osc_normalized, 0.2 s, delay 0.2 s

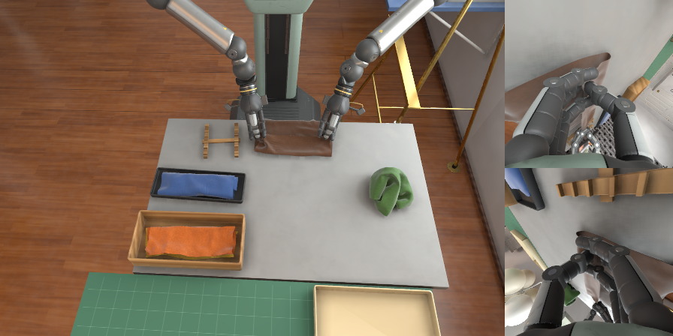R 631 -57 820, 62 21 -75, -77 0 -64, 0, tips 0 -1 143, 23 -8 143, 0 12 150, -23 -5 143. L 623 186 817, 62 -29 -73, 77 0 64, 0, tips 0 2 143, 23 3 143, 0 -10 150, -23 7 143. Base. Camera 1445 10 1870, -54 -6 -84, -6 100 -4

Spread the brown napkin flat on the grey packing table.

[-0.010, 0.000, 0.000, 0.000, 0.000, 0.000, 1.00, 0.000, -0.066, 0.040, 0.000, 0.052, 0.020, 0.000, 0.047, 0.023, 0.000, 0.039, 0.020, -0.010, 0.001, 0.006, 0.000, 0.000, 0.000, 0.99, 0.000, 0.072, 0.040, 0.000, -0.032, 0.016, 0.000, -0.050, 0.015, 0.000, -0.054, 0.014, 0.000, 0.000, 0.000]
